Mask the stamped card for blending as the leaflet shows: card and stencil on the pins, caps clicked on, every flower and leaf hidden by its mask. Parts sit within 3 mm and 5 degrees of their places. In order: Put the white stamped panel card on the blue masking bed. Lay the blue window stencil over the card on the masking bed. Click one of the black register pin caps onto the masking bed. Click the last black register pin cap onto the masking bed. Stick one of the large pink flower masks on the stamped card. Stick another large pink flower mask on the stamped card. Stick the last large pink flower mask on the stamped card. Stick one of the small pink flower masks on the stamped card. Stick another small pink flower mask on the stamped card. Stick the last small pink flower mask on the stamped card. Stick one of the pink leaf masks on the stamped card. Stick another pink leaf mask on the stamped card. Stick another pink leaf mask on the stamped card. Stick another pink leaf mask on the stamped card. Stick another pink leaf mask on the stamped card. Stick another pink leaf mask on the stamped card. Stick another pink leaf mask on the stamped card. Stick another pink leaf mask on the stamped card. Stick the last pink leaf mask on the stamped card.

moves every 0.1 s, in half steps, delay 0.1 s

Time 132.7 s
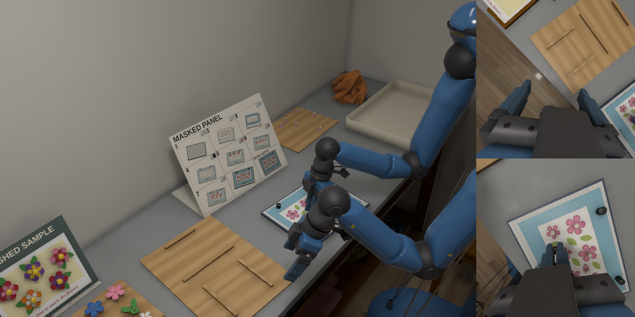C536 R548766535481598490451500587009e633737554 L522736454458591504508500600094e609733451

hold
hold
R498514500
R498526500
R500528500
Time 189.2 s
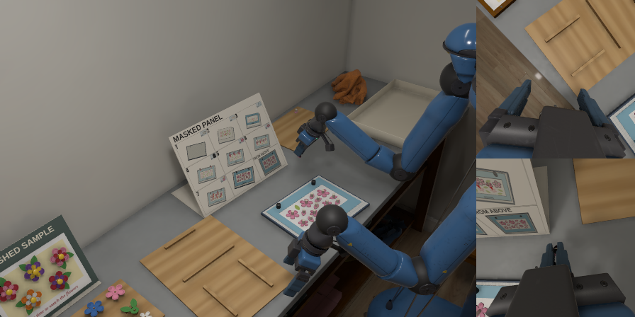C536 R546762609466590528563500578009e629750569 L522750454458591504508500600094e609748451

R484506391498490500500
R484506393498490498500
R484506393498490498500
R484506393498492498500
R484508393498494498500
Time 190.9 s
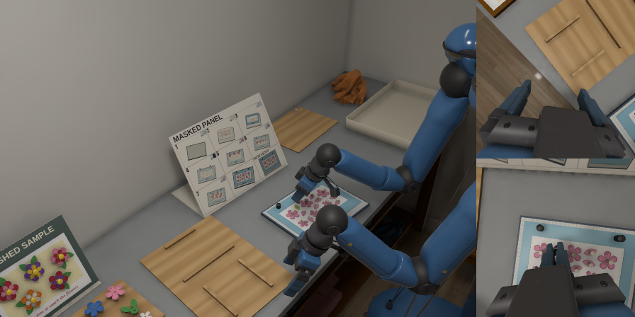C536 R538766551463590522551500586009e629750552 L522751454458591504508500600094e609748451

R502530500498500500500
R502524500
R500516502
R500512500500500500510
R500506500500500500507
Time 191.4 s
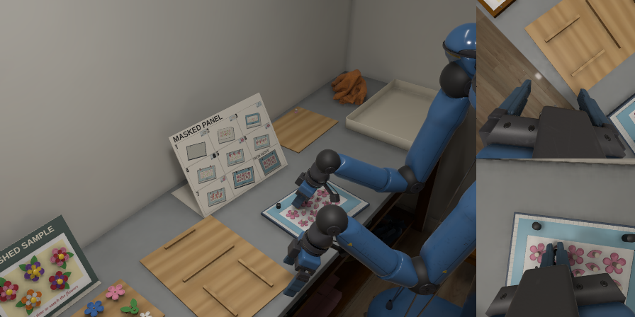C536 R538772551463591521551500586009e632751553 L522751454458591504508500600094e609748451

hold
hold
hold
hold
hold
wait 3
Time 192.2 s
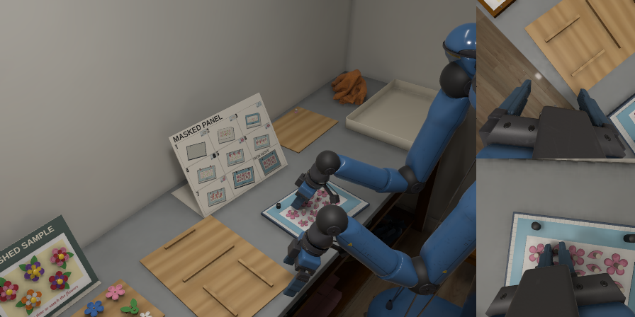C536 R538773551463591521551500586016e632751553 L522751454458591504508500600094e609748451

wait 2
R502482500
R502462504500500500507
R504454528
R507458558502504500500
R511474582502506502500
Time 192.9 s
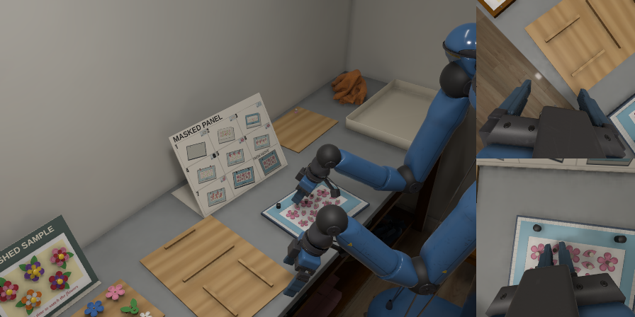C536 R539767554463591521551500586016e630751554 L522751454458591504508500600094e609748451

R514488597502506502500
R516496603502508502500
R516498603502508502500
R516498603502508502500
R516498605502508502500
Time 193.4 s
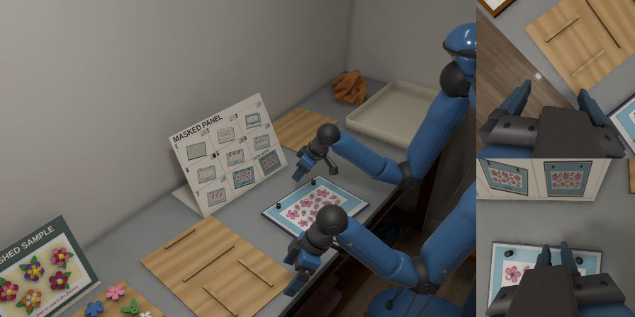C536 R542763580463590525557500582023e632751560 L522750455458591504509500600094e609748451

R516500603502510502500
R514500603502510502500
R514500603504510502500
R514500605504512504500
R512500605502512502500
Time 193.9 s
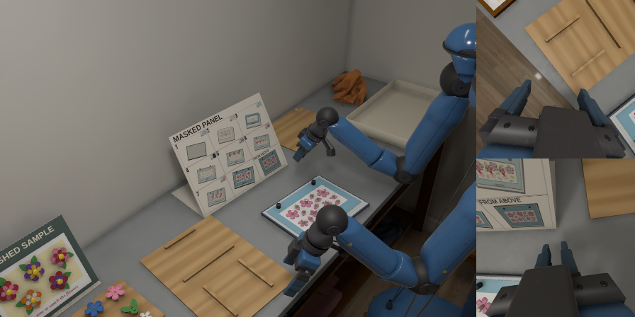C536 R546763609464589529563500577023e631751567 L522750454458591504508500600094e609748451

R512502603502512502500
R510502604502512502500
R510502604504514502500
R510500604504514502500
R510500604502514502500
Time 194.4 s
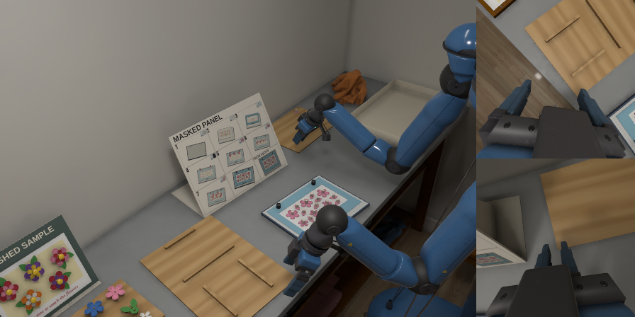C536 R549764638466587535572500569023e627748577 L522750454458591504508500600094e609748451

R508500606502514502500
R508502606504512502500
R508502604504512502500
R510502604502512502500
R510502604502512502500
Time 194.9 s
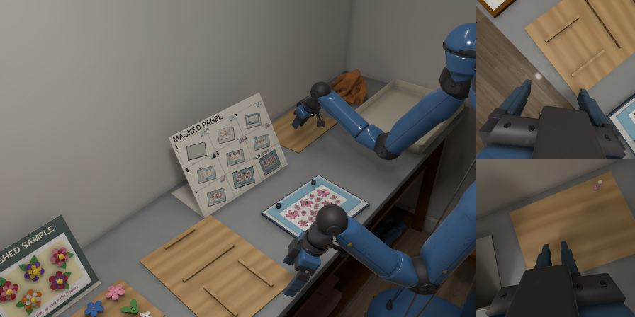C536 R551764665469586540579500561023e622741591 L522751454458591504508500600094e609748451

R508502604502512502500
R508502604504512502500
R508504602504510502500
R508506600502508502500
R508504596502508502500
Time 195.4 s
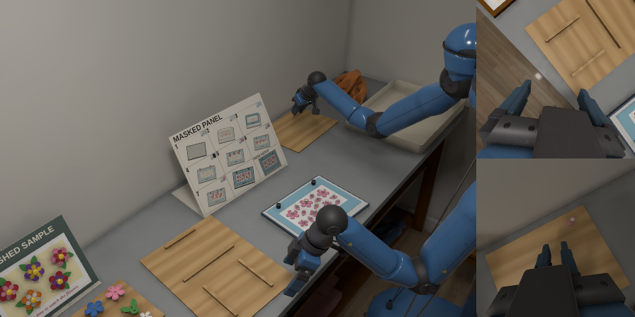C536 R553766694473585545586500552023e617729608 L522751454458591504508500600094e609748451

R506502576502506500500
R503502550502504500500
R499500524
R498498504
hold
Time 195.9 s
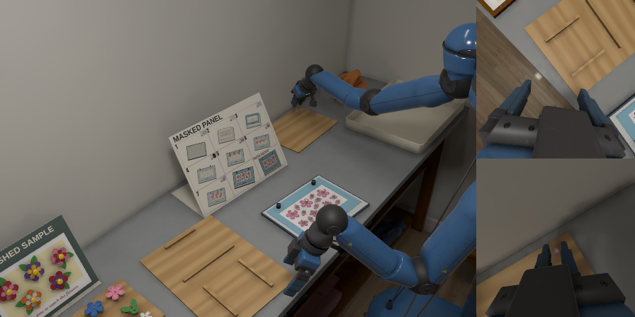C536 R555767715475585547588500547023e613715620 L522750455458591504508500600094e609748451

hold
hold
hold
R500516500
R500530498
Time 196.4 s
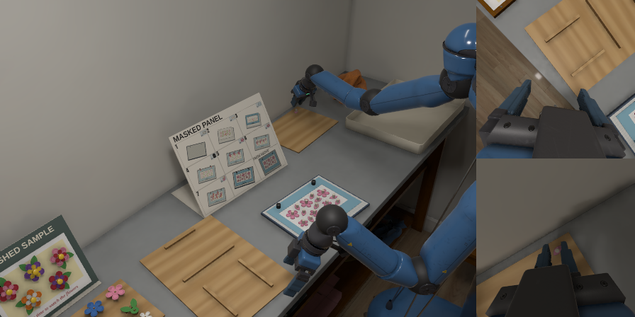C536 R554767715475584548588500547023e613715620 L522750455458591504508500600094e609748451

R500532498500502500500
R498528500
R498516500
hold
hold
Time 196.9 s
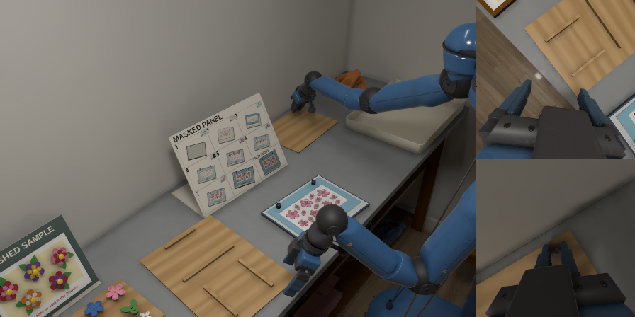C536 R554774715475584548589500546023e613714621 L522751455458591504508500600094e609748451

R502498500500500500478
hold
hold
hold
hold
hold
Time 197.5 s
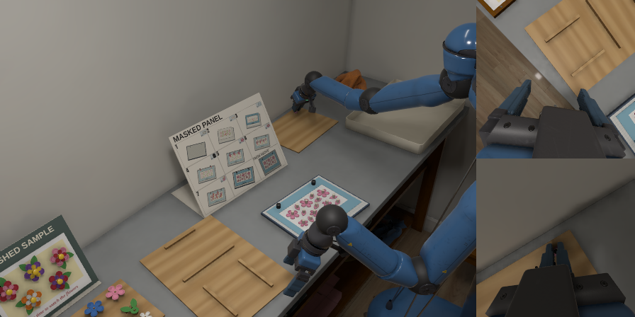C536 R554774715475584548589500546010e613714621 L522751454458591504508500600094e609748451

hold
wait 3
R500482500
R500464494500498500500
R498454470500490500500
R499454442500480500500
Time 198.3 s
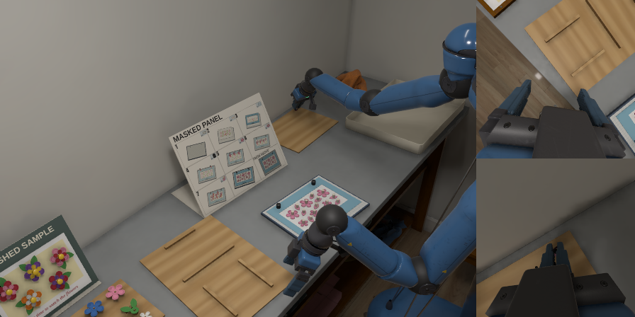C536 R554769713475584547588500547009e613715620 L522751455458591504508500600094e609748451

R501470416500472500500
R500488398500468500500
R498496392500464500500
R498496392498464500500
R500498392498464500500
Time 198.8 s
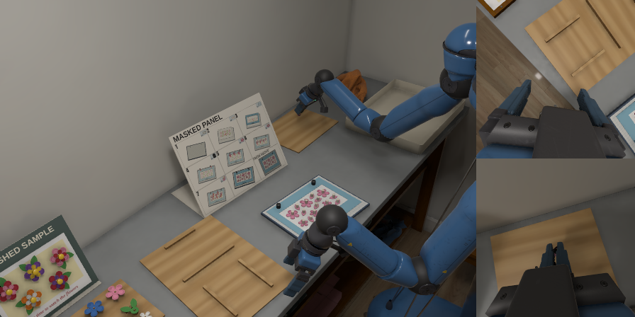C536 R555763688462584539571500570009e621734605 L522751454458591504508500600094e609748451

R500498390498464500500
R500498390498464500500
R500498390500464500500
R500500390500464500500
R500500390498464500500
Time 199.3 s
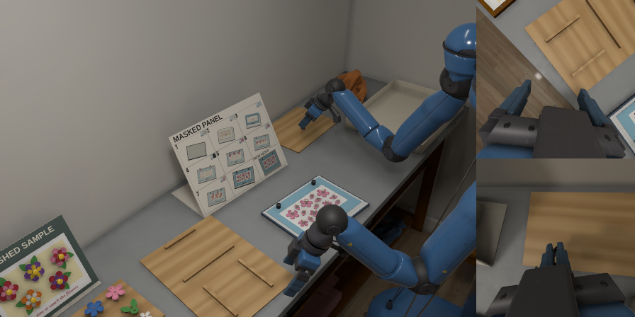C536 R555762658452584524544499590009e629745589 L522751454458591504508500600094e609748451

R500500390498464500500
R500500390498462500500
R502500390500462500500
R502502390500464500500
R502502390498464500500
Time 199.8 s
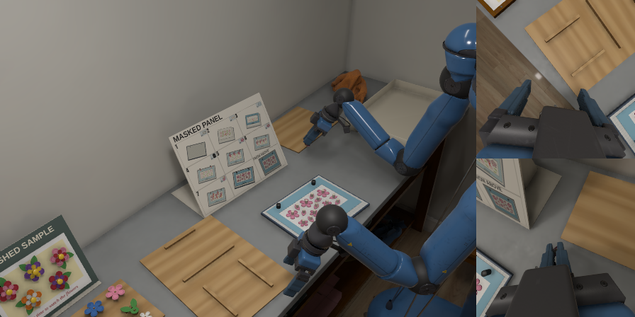C536 R556762627447584506511499599009e637750576 L522751454458591504508500600094e609748451

R502502388498464500500
R502502390498464500500
R504502390498464500500
R504502390500464500500
R504504390500464500500
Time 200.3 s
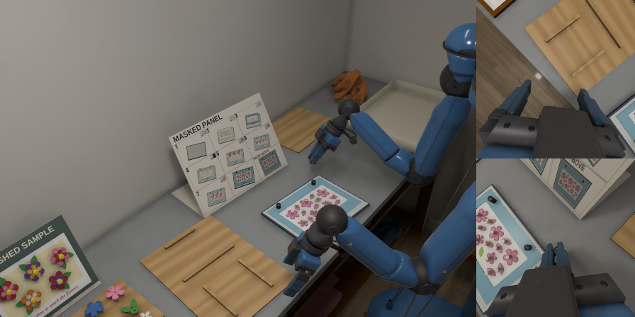C536 R557763597448584488477500597009e644753566 L522751454458591504508500600094e609748451

R504504390498464500500
R504504390498464500500
R506506389498464500500
R506506389498464500500
R506504393500464500500
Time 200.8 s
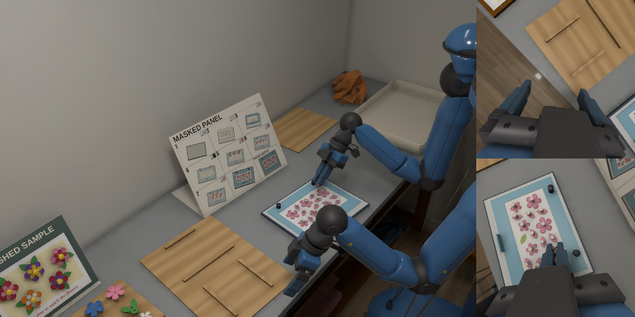C536 R559764566455584471446500584009e650754560 L522751454458591504508500600094e609748451

R506504399500466500500
R503506420498474500500
R503504444498482500500
R500502472498490500500
hold
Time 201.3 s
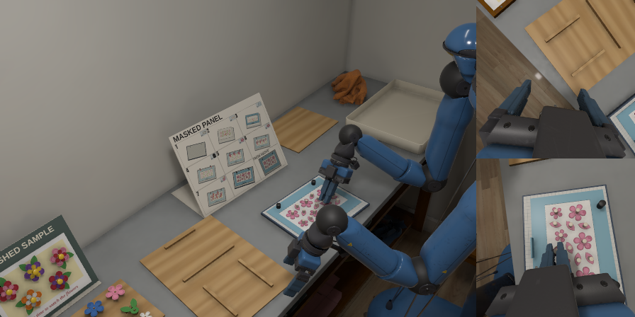C536 R560765546463584462428500569009e652754558 L522751454458591504508500600094e609748451

R500500500
hold
hold
R500512502
R500526502
R500528502
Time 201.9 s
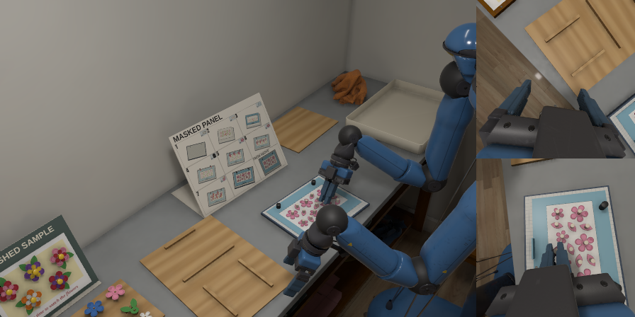C536 R560766545463584460427500568009e652754558 L522751454458591504508500600094e609748451

R500524500
R500518500
R502510500502500500510
R502504500502500500507
R500502500
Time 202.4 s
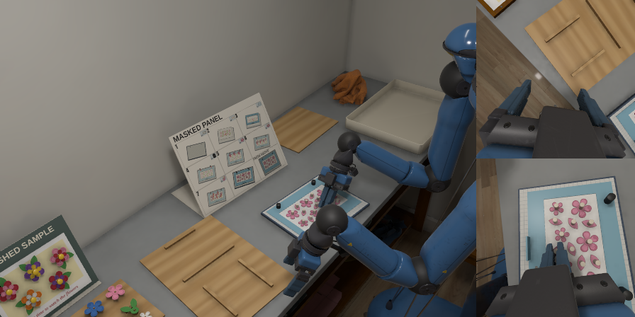C536 R560772545463584461427500568009e655754558 L522751454458591504508500600094e609748451

hold
hold
hold
hold
hold
R500480500
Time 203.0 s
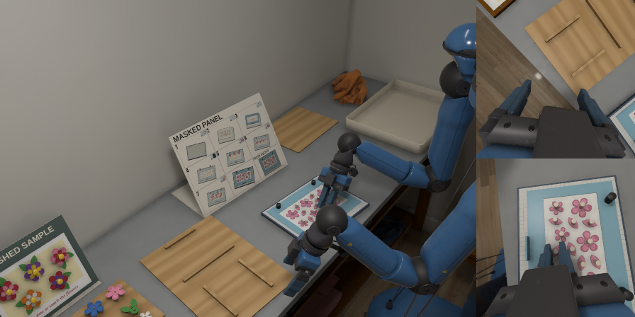C536 R560773545463585461427500568016e655754558 L522751454458591504508500600094e609748451

R500458500500502500540
R502434504498508500540
R506418506496514502540
R511422511496522504540
R515438515496528506540
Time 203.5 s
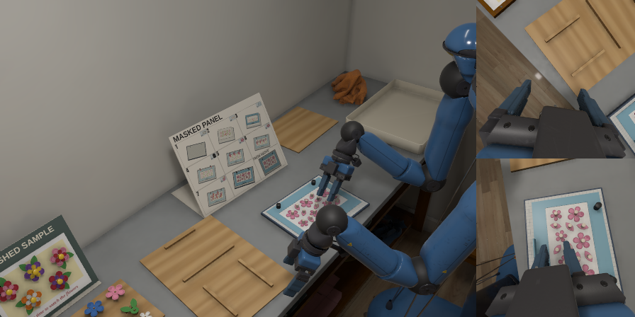C536 R561759546460584462431500572039e650754558 L522751454458591504508500600094e609748451

R513454513496526504540
R508470508496518502527
R502486504498508502500
L500500500
R500500500
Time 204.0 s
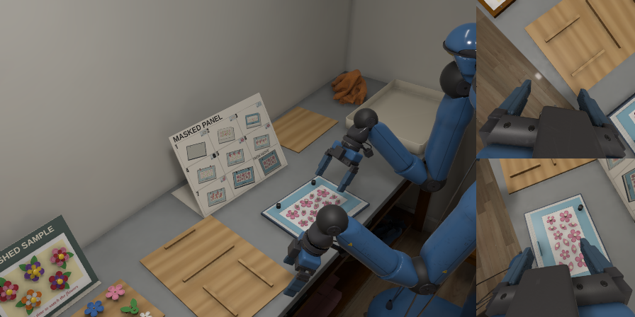C536 R564748549451581468446500584094e651754558 L522750454458591504508500600094e609748451

hold
hold
hold
hold
hold
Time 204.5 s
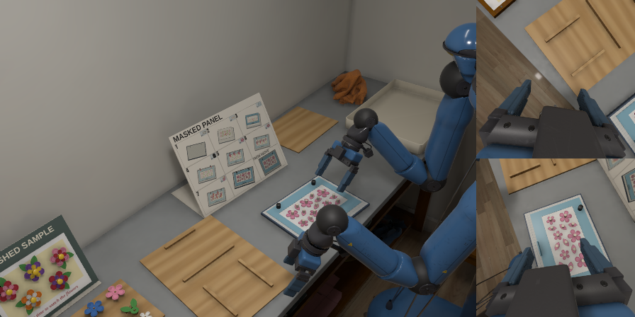C536 R564748549451581468446500584094e651754558 L522750454458591504508500600094e609748451

hold
hold
hold
hold
hold
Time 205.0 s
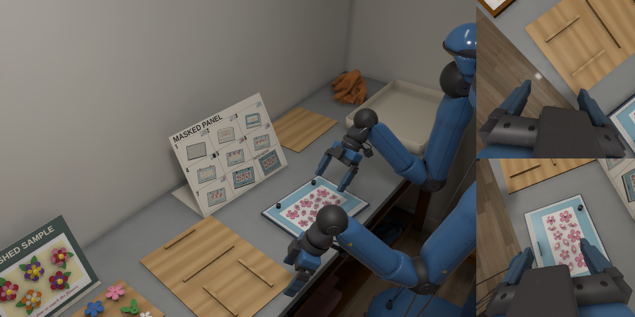C536 R564748549451581468446500584094e651754558 L522751454458591504508500600094e609748451

done
